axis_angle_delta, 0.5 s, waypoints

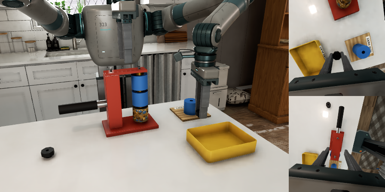R 561 -11 250, 0 0 -100, -100 -9 0, 64. L 636 231 57, 0 0 -100, -100 10 0, 32. Base. Camera 1287 -101 388, -92 19 -35, 21 98 -2

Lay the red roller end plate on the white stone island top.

right position: -0.1 0.0 0.0
left position: 0.1 0.3 -4.4; rotation: -0.36 -0.17 0.92 1.3; gripper: 0.0
base: 0.0 0.0 0.0
